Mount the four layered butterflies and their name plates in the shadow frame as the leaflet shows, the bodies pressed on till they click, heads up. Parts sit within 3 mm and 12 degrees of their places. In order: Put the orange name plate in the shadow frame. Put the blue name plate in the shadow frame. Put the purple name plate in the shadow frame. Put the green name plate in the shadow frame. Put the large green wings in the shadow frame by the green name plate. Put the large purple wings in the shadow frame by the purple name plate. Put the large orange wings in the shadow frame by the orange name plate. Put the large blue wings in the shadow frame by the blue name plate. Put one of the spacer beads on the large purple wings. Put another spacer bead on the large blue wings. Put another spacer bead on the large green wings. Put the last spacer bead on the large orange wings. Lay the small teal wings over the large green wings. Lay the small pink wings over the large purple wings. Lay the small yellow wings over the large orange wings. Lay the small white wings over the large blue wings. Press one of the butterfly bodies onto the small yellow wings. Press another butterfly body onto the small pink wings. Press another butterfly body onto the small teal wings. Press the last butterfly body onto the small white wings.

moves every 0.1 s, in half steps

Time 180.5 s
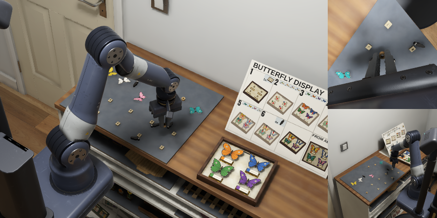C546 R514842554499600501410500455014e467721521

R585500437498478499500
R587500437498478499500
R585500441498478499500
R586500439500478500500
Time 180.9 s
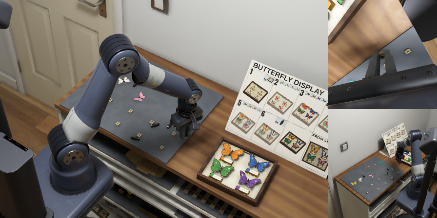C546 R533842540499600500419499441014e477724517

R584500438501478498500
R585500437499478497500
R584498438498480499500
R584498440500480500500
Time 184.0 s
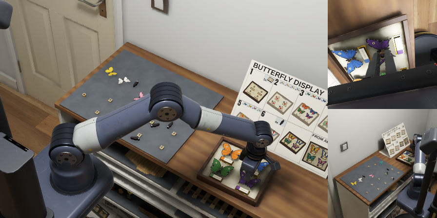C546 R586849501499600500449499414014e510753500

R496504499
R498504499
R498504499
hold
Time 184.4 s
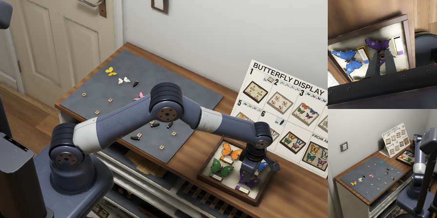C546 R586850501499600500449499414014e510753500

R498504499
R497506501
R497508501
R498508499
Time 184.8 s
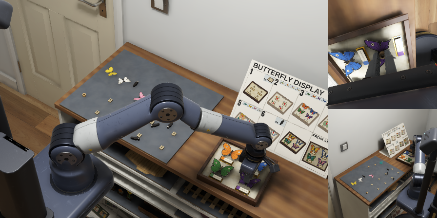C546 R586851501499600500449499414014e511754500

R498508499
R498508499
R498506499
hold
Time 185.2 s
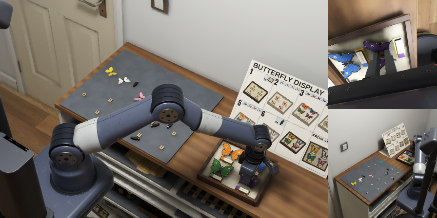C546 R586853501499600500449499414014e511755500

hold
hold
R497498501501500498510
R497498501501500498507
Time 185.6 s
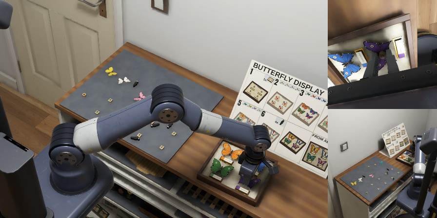C546 R586854501499600500449500414023e511755500

hold
hold
R500494500
R498484499
R493470506500500500505
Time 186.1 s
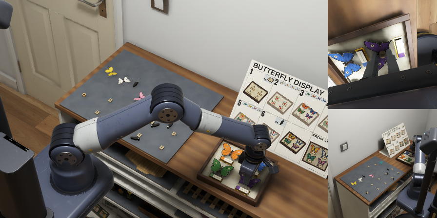C546 R586852501499600500449500414021e511754500

R488460521
R476460544500498500500
R462466569
R454476585500498500500
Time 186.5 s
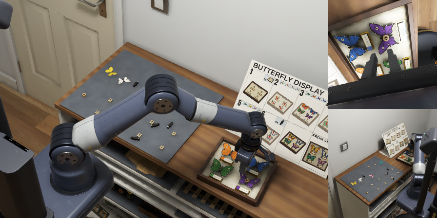C546 R582845508499600500450500413026e506747505

R452484591
R450490594500498500500
R450494594500496500500
R448498594
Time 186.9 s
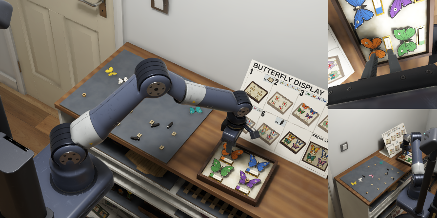C546 R571842531500600499452499412026e499741514

R451498592502498501500
R451498592502498501500
R451498592500496500500
R450498594
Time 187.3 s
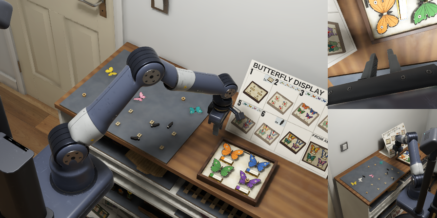C546 R560842552500600499454499411026e493739524

R451498592502498501500
R451500592502498501500
R450500594
R451498592500496500500
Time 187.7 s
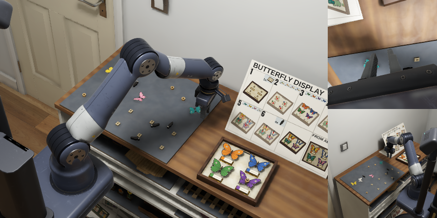C546 R550842573500600500455500411026e489739534

R449498592
R449502592502498501500
R452506591502498501500
R456512586
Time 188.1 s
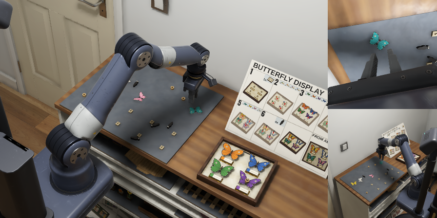C546 R539843594500600500457500410026e484742544

R459522578501498498500
R469528557
R481530533502498501500
R490528515
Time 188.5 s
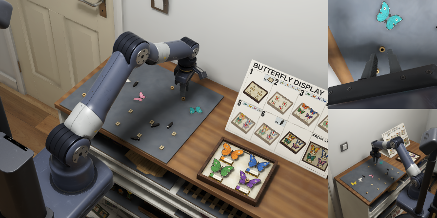C546 R533849607500600500458500409026e482748553

R499520504
R500510500
hold
R499498497
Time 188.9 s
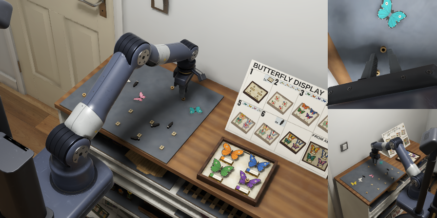C546 R532852608500600500458500409026e483750554

hold
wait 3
R501498496
hold
hold
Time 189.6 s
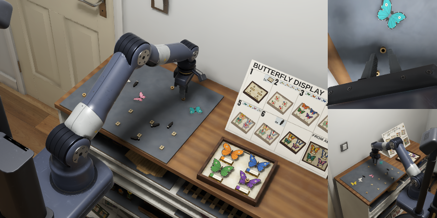C546 R532852607500600500458500409026e483750553

hold
R500506496
R500514494
R500520496
R499522497
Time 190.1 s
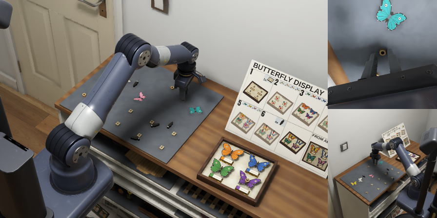C546 R533855607500600500458500409026e484751554

R497518497
R499510497
R501502498
R501500498
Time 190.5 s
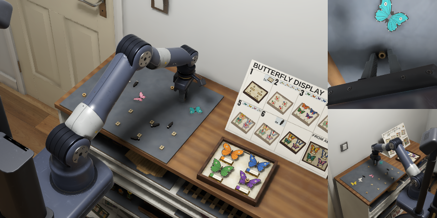C546 R532857607500600500458500409026e484752554

R499500497500500500474
hold
hold
R500498500
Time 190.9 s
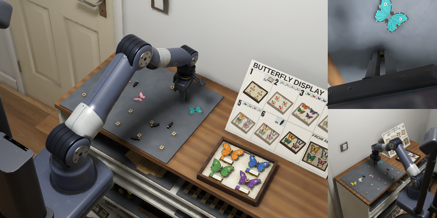C546 R532858606500600500458500409013e484752554

hold
hold
R499498497
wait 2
R501488498
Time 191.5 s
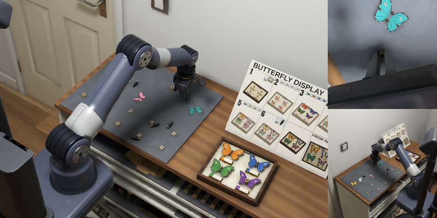C546 R532857607500600500458500409013e484752554

R501476496
R506458490
R514448475
R533448453500502500500
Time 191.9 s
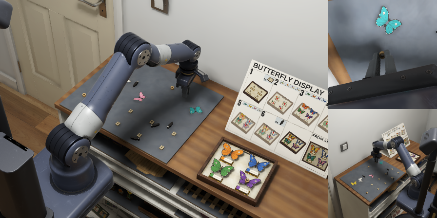C546 R535848603500600500458500409013e483748551

R550456434
R559470422500502500500
R561482415
R562490413498504499500
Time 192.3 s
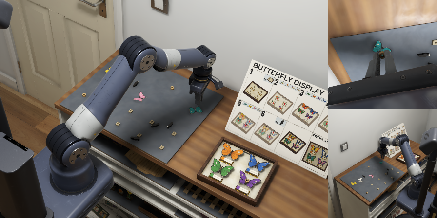C546 R546843588500600500457500410013e488743542

R564494413
R565496416500502500500
R563498415500504500500
R563498415
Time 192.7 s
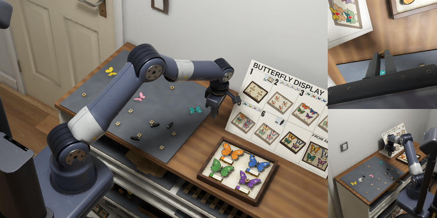C546 R562842567500600500454500411013e494744533

R563498415498502499500
R564498413498504499500
R561500415
R561500416500502500500
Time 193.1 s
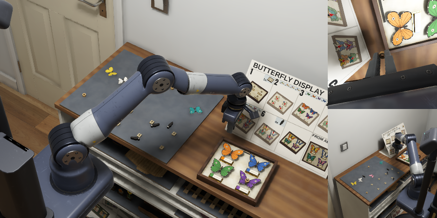C546 R576842548499600500452499412013e502748524

R563498415500502500500
R563500417500504500500
R561502416
R557508421499502497500
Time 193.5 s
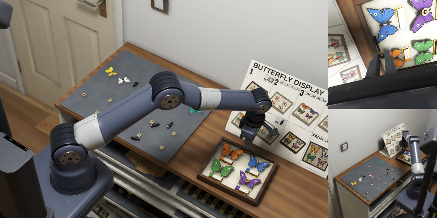C546 R590843530499600500451499413013e510756515

R550512432499502497500
R536518452
R523520468
R510516487
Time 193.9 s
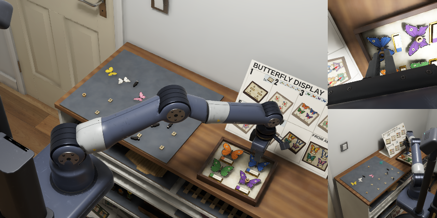C546 R597846521499600500450499413013e516765510

R500512494
R498506499
hold
hold
hold
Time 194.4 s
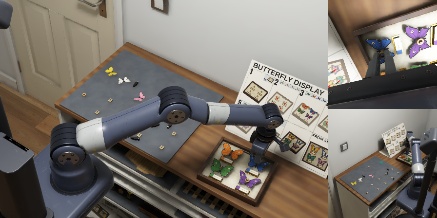C546 R597848520500600499450499413013e516766510

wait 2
R496498500
hold
R497498501
hold
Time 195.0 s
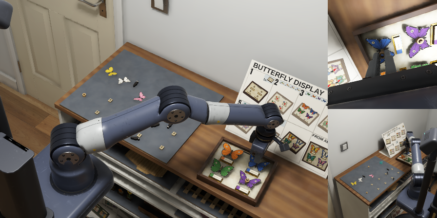C546 R597848521500600499450499413013e516766510

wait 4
R498500499
R498502499
R499504497
R499504497
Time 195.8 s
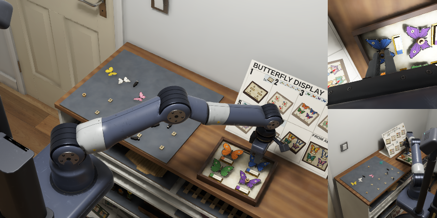C546 R597849520500600499450499413013e516766510

R498504499
R497502501
R497504501
R498506499
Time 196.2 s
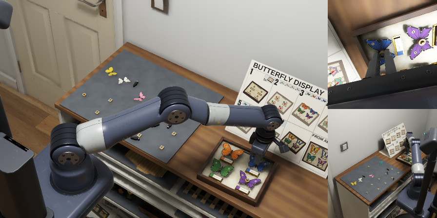C546 R597850520500600499450499413013e517767510

R498508499
R498508499
R498508499
R498508499
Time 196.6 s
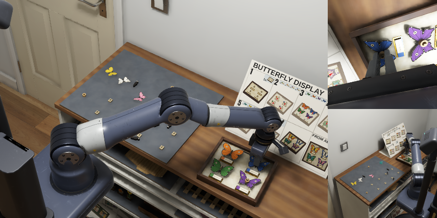C546 R597852520500600499450499413013e517768510

R498506499
hold
hold
hold
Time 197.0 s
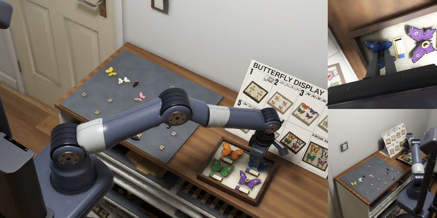C546 R597853520500600499450499413013e517768510

R498498499500500500510
R498498499500500500507
hold
hold
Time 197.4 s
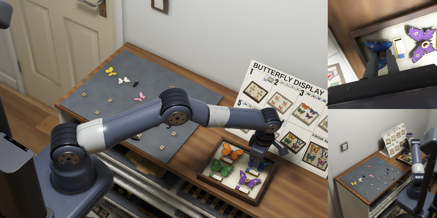C546 R597853520500600499450499413020e517768510

R498492499
R498482499
R490470505500500500506
R477460510
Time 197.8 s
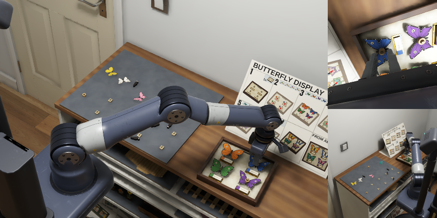C546 R596849521499600499450499413026e516766510

R454458523
R430466535
R412474543
R407484545
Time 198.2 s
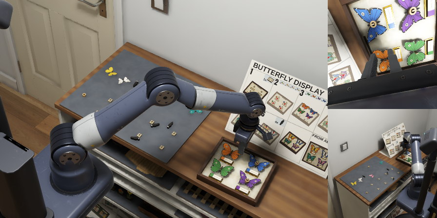C546 R581843529500600499450499413026e507750513

R404490548
R402494547
R405496546502498501500
R406498547
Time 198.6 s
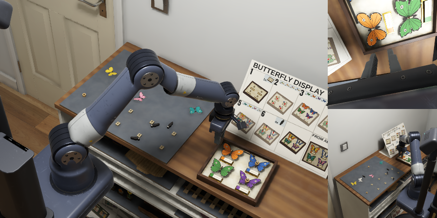C546 R560842540500600500451500413026e494737518

R404500548
R406500547
R406498547499498502500
R404498548
